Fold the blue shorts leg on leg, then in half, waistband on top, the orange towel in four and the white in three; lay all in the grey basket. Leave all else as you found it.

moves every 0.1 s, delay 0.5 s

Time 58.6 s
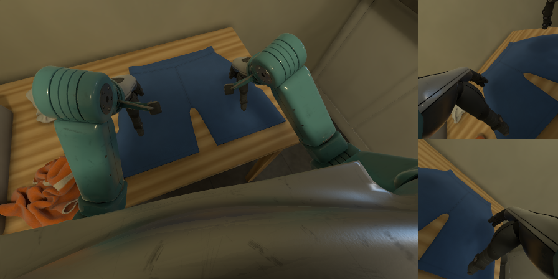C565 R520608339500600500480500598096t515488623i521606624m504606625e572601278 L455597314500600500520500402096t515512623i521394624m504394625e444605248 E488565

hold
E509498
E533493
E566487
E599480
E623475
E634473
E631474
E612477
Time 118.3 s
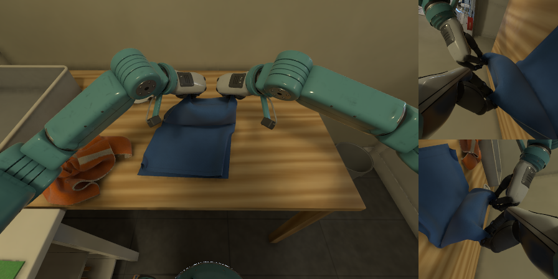C553 R515588358514579560406492532000t514537624i522551626m502549626e595562290 L485588359487579560405507470001t514467625i522451625m508451626e412577288 E500553

R500500500 L500500500
hold
hold
hold
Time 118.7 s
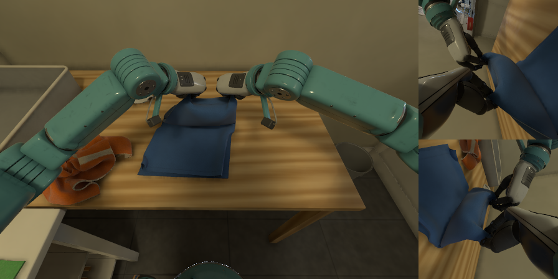C552 R515588358514579560406492532000t514537624i522551626m502549626e595562291 L485588359487579560405507470001t514467625i522451625m508451626e412577288 E500553

hold
hold
hold
hold
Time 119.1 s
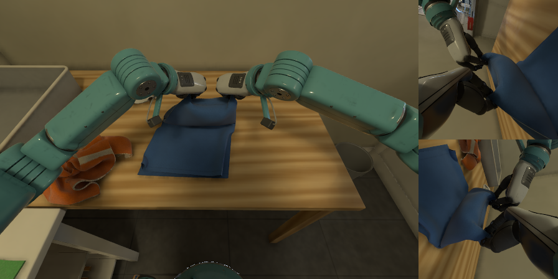C552 R515588358514579560406492532000t514537624i522551626m502549626e595562291 L485588359487579560405508470001t514467625i522451625m508451626e412578288 E500553

hold
R501504493501500499500 L500504493501501501500
R501508484502499498500 L500508485502501501500
R500512477 L499512478502501502500
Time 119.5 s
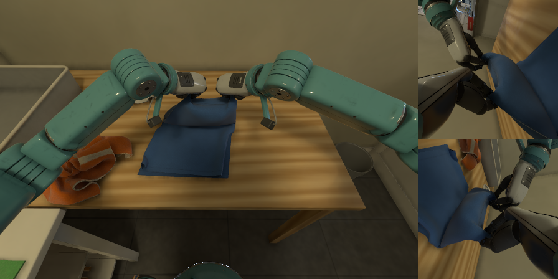C552 R515588358514579560406492532000t514537624i522551626m502549626e595562291 L485588359487579560405508470001t514467625i522451625m508451626e412578288 E500553

R500514474502500498500 L499514474502501502500
R501517473502500498500 L499517472502500502500
R500518472502499498500 L499518472502500502500
R501518474 L500518474502501502500
R501518476501500498500 L500518477
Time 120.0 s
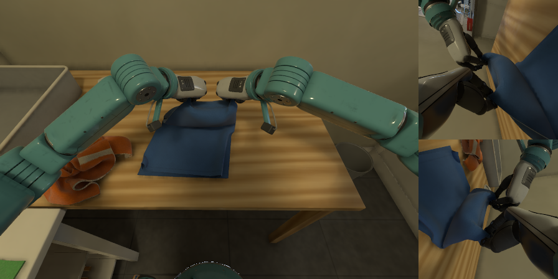C552 R515590355515578561406493532000t514537624i522551626m502549626e596564289 L485590356487578562405508471001t514467625i522451625m508451626e411579287 E500553

R501518480501500498500 L500518480501501501500
R500518482501500498500 L499518483501500502500
R500519483501499499500 L499519484501500502500
R500520484501499499500 L499520484
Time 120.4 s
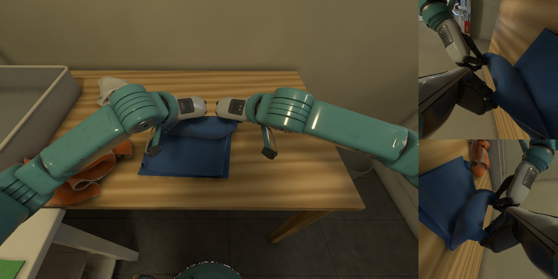C552 R515596344516575564405493531000t514537624i522551626m502549626e599569285 L485596345486575564404506471001t514467625i522451625m508451626e408585280 E500553

R501521485501500498500e502510490 L500520484501501501500
R501521485501500498500e501510491 L500521486
R501520486 L499521487501501501500
R501519487501499499500 L499519488
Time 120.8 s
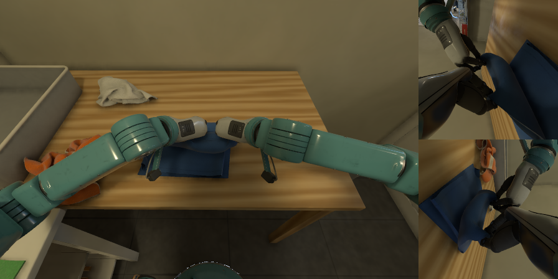C552 R515603335517574565405495531000t514537624i522551626m502549626e600575280 L485603336485574566404506472001t514467625i522451625m508451626e406590274 E500553

R500518489 L499517490501500502500
R500517491501500499500 L500516491501500502500
R501514494501500498500 L500514493501501501500
R501511495 L499511496501501501500
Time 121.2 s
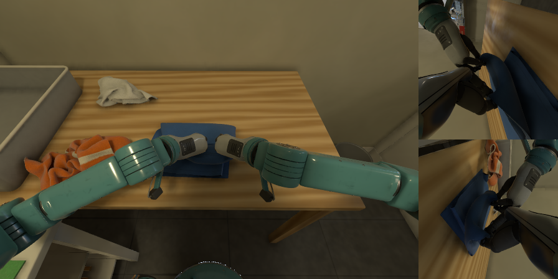C552 R515611328517573567405495530000t514537624i522551626m502549626e601579276 L485612330485573567404505473001t514467625i522451625m508451626e404594267 E500553

L499507498
hold
hold
hold
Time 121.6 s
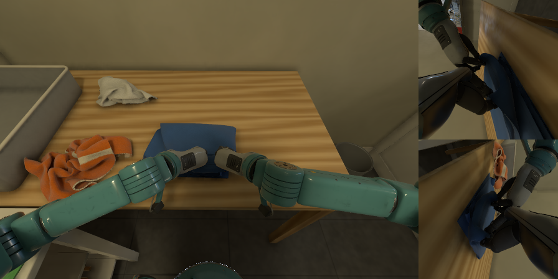C552 R515618324517571568405495529000t514537624i522551626m502549626e601584272 L485618325484572568404504473001t514467625i522451625m508451626e404597262 E500553

R501493508 L499493508
R501484518500500500500 L499484517
R501478526 L499477526500499500500
R501474531499501500500 L499474531
R501472535 L499472534499499500500
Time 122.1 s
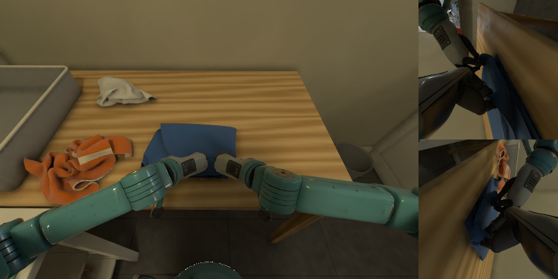C552 R515621322518571568404496529000t514537624i522551626m502549626e601585270 L485621324484571569404504474001t514467625i522451625m508451626e403598260 E500553

R501473537500501500500e496478521 L499472536
R501476537500500501500 L500476536499500499500
R501480536 L499481535
R501486535499501500500 L499486535
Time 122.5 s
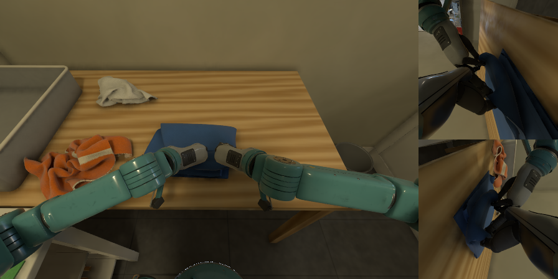C552 R515615328518571568404496529000t514537624i522551626m502549626e600582274 L485615329484571569404504473001t514467625i522451625m508451626e404595265 E500553

R501490536499501500500 L499489535500500500500
R500492537 L499491536
R501492539500500501500 L500492538499499499500
R501492539 L499493539
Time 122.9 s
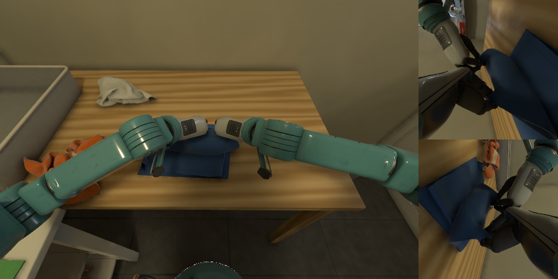C552 R515605343518572568405495530000t514537624i522551626m502549626e599573282 L485605343484572568404505472001t514467625i522451625m508451626e407589276 E500553

R501493539 L499493538
R501494538499501500500 L500493537
R501494536 L500494536500500499500
R501495533500500501500 L499496532
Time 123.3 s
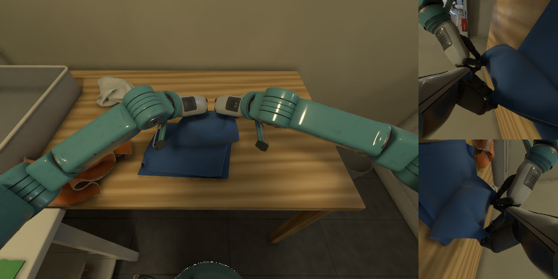C552 R515600357518573567405495531000t514537624i522551626m502549626e595568288 L485600358484572567404505472001t514467625i522451625m508451626e411584283 E500553

R501496530500500501500 L499497528
R501498524 L499497524499500500500
R501498519 L500498519
R501499511500500500500 L500499511
